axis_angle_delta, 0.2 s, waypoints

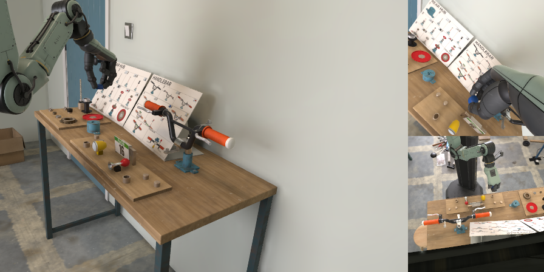R 256 421 270, 0 0 -100, 73 68 0, 16, tips 20 38 149, 31 73 150, 8 73 150, -13 51 67. Base. Camera 450 -727 498, 17 93 -33, 98 -15 11

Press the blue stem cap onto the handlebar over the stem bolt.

position: 2.7 -0.9 -0.2; rotation: 0.02 -0.09 1.00 5.3; gripper: 0.2; thumb: 0.2 2.4 -0.8; index: -0.2 -1.0 -0.3; middle: -0.1 -1.2 -0.5; ring: 0.0 -0.1 0.1
base: 0.0 0.0 0.0
